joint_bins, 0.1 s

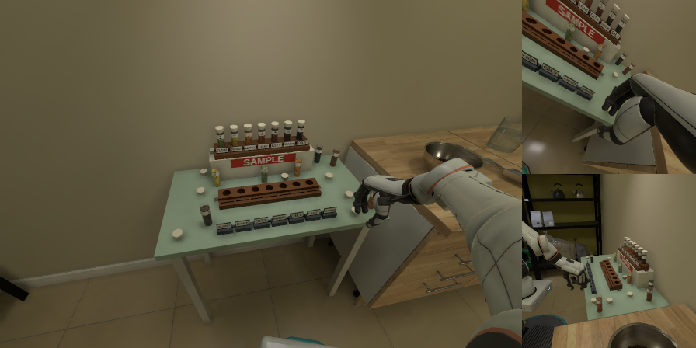R joints 28 -13 126 25 49 -77, 505 -116 99, 3 1 -100, 98 22 3, 34, tips 22 35 177, 34 91 178, 9 90 178, -14 57 93, -31 55 85. Torso joints 355. Base. Head 7 38. Camera 26 167 614, 78 10 -62, 13 -99 0

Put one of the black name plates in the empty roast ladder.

121 131 127 128 123 134 40 128 130 128 128 124 128 128 126 128 128 128 128 128 128 128 128 128 128 128 128 128
